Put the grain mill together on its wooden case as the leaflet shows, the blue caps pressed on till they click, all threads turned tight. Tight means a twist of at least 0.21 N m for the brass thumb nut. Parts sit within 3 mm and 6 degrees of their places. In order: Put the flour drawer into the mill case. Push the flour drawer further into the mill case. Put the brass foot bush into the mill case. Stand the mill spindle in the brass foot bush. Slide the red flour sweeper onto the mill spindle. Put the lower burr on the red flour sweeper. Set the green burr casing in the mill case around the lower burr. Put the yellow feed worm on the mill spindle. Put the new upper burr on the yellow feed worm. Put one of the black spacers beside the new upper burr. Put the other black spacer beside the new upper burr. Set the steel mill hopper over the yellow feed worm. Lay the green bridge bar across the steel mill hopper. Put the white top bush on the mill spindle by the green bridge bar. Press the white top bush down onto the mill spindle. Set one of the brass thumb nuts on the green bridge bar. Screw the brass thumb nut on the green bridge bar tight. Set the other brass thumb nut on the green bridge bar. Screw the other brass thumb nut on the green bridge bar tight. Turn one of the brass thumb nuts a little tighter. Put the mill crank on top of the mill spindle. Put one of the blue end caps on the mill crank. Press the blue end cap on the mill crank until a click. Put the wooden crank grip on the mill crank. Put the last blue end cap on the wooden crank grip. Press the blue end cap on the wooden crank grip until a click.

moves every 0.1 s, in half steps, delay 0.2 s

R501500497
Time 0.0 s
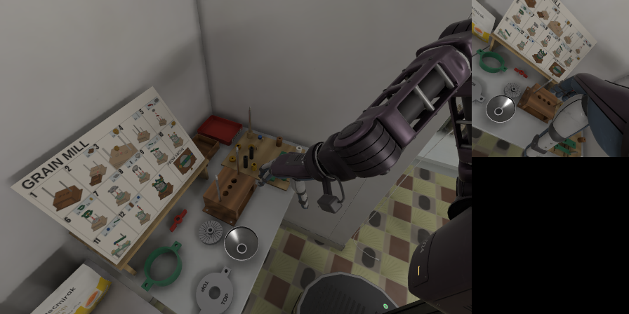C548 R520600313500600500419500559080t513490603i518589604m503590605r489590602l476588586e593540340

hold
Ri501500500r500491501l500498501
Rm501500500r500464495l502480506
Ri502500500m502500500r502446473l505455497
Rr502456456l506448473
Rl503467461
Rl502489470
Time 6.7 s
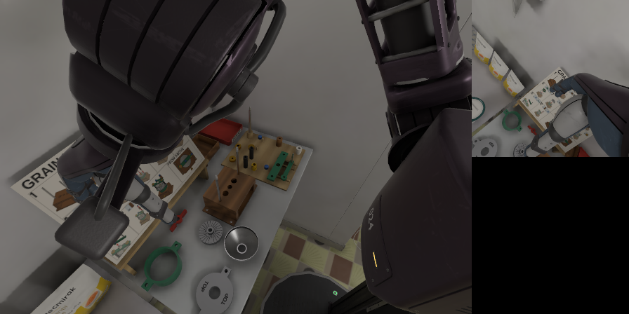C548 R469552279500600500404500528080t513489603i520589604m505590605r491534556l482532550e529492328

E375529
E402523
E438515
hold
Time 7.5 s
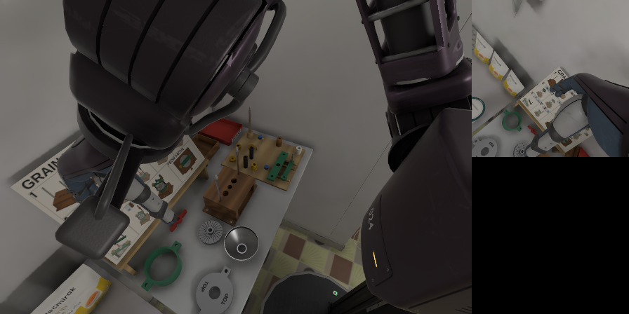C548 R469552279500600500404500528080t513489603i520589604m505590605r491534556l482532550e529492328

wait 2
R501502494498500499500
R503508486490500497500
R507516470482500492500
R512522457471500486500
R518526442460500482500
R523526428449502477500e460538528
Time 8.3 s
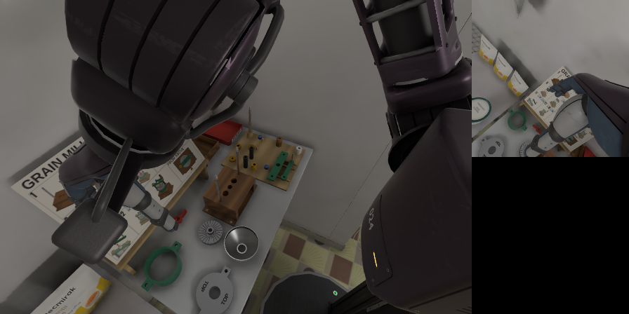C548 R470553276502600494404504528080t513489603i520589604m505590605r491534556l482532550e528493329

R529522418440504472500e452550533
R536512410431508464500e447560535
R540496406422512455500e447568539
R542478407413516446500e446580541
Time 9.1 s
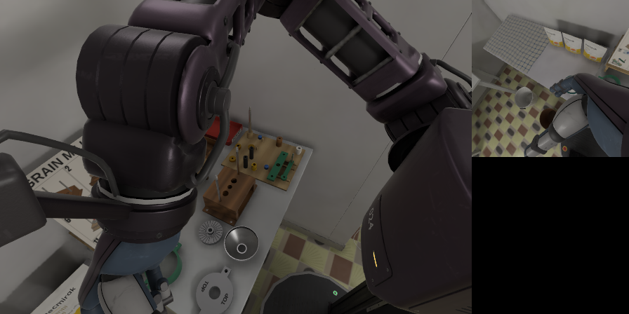C548 R483553243535548420425566507080t513489603i520589604m505590605r491534556l482532550e510515340

R465396513399530401500e474636543
R440398547398530394500e484646541
R413414584399528390500e498648540
R393436619396528386500e514650537
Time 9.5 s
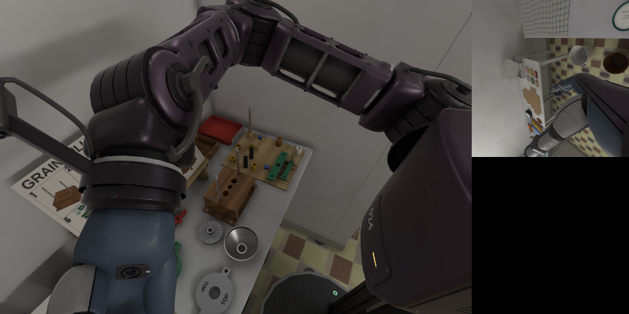C548 R483535237527480406464589471080t513489603i520589604m505590605r491534556l482532550e503537348

R376468655394528382500
R366504694389528382500
R368546729384528384500
R381590759378532385500
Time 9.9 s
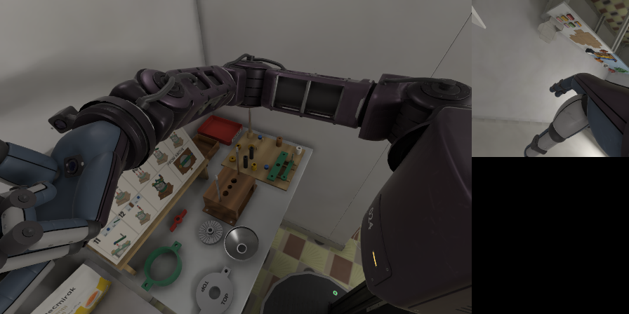C548 R463518256470424442513557419080t513489603i520589604m505590605r491534556l482532550e505565356

R411630770379536392500e593610542
R445666775377540396500
R488684763380544407500
R529692735389548416500
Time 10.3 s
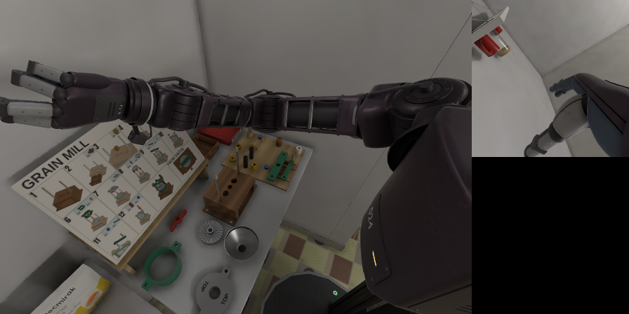C548 R434533311408464514501462407080t513489603i520589604m505590605r491534556l482532550e520589364

R560686702397550425500
R584670667408550436500
R598650638419548444500
R602626609430546453500
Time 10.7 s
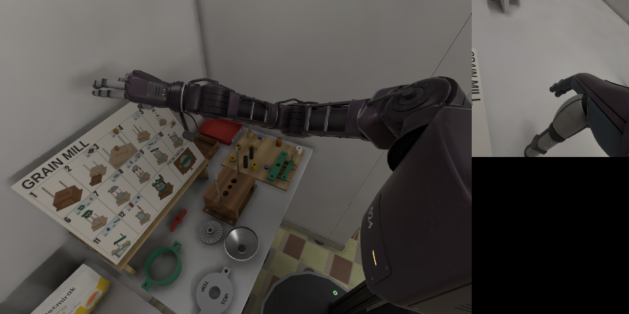C548 R437572359418541540445425463080t513489603i520589604m505590605r491534556l482532550e541602372

R600604584442542459500
R590582561453536465500
R579562543464530471500
R565544531471526477500e540488515
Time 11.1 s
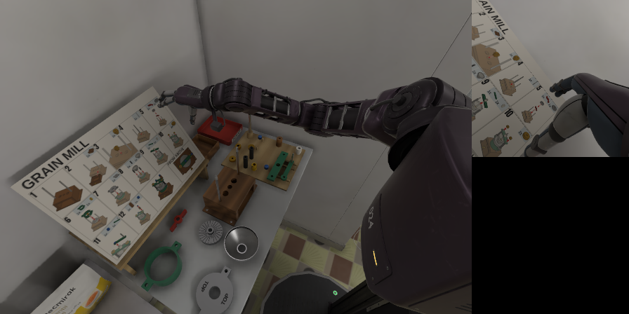C548 R457600383450582528419444518080t513489603i520589604m505590605r491534556l482532550e559604376

R546528521482520483500
R526516510490512490500
R511506504
hold
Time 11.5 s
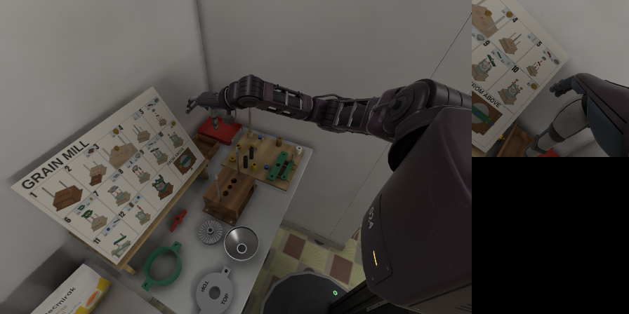C548 R471610390468593517417463542080t513489603i520589604m505590605r491534556l482532550e567603378

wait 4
R500498496
hold
R500498496
hold
hold
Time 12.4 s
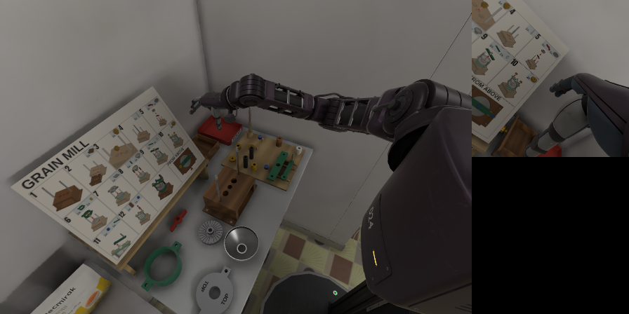C548 R472611390470594516417466545080t513489603i520589604m505590605r491534556l482532550e567603379

R495524504t500510501i500487501m500489500
R490552515501504498500t500512501i500485501m500488500
R481584526504512497500t500513501i500487500m500488500
R475598537508518498500t500512500i500489500m500488500
R474610543509518500500t500512500i500488500m500488500
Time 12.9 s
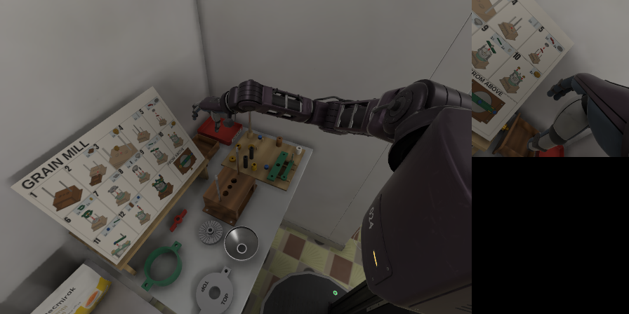C548 R471616391470594516418466545069t513497605i520578606m505581605r491534556l482532550e568604377

R478614545511514501500t500512500i500488500m500488500
R482616545507504499500t500511500i500488500m500488500
R485618544500496496500t500510500i500495500m500489500
R484614541492488489500t500508500i500495500m500495500
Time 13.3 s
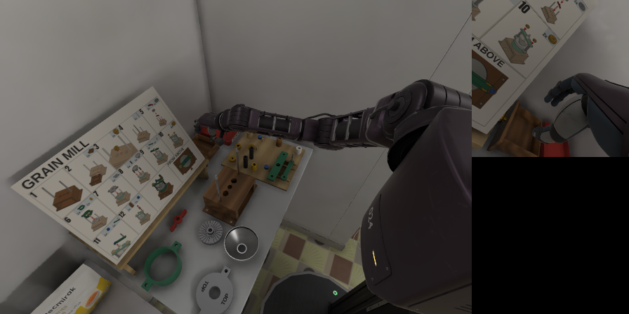C548 R466639401473593525423464552038t513513605i520562605m505565605r491534556l482532550e563612370

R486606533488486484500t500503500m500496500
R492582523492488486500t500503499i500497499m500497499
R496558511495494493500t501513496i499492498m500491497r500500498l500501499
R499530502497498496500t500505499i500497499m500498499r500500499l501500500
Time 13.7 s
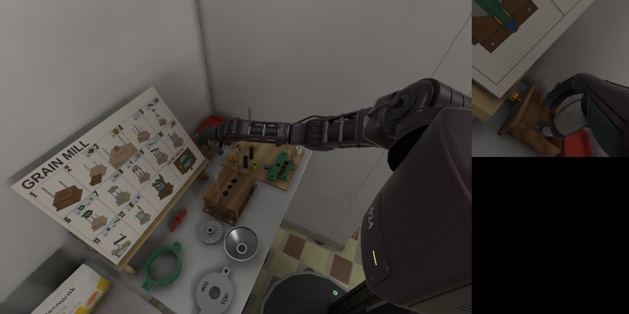C548 R463662408479596518416473548023t513521605i520556605m505557605r491534556l482532550e556612368

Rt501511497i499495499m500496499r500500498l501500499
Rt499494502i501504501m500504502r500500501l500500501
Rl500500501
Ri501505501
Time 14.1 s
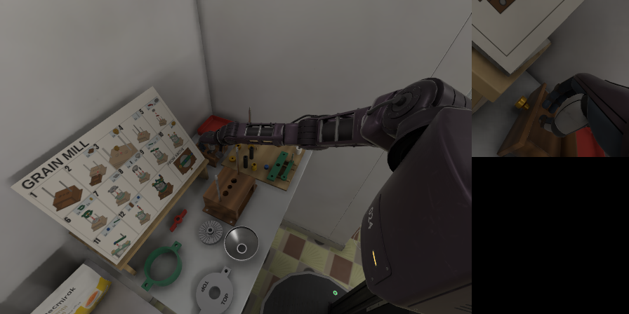C548 R463667409482597516415476547008t513531602i519551604m505552604r491534554l482533549e551611368

R511498497
R528500495
R543502492
R548504492
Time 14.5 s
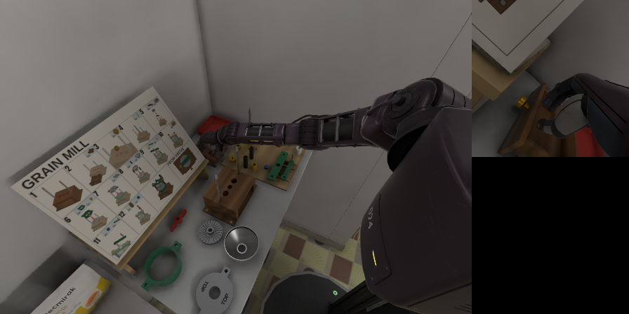C548 R464667409482597516415476547019t512523604i520556605m505555605r491534555l482533550e552611368

R539510492
R523520496
R506528497
R499528497
